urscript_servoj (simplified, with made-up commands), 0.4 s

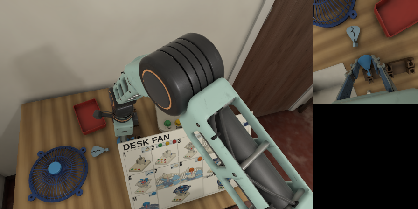R joints -28 60 -4 88 16 31 -77, 517 259 27, 0 9 -100, 100 0 0, 42. Torso joints 442. Base. Camera 124 242 807, 56 -16 -81, -21 -98 4
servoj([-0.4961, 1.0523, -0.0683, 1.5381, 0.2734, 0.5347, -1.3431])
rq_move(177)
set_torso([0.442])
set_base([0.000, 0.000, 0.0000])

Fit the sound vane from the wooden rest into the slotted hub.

servoj([-0.4930, 0.9796, -0.0816, 1.5673, 0.2709, 0.5766, -1.3143])
rq_move(195)
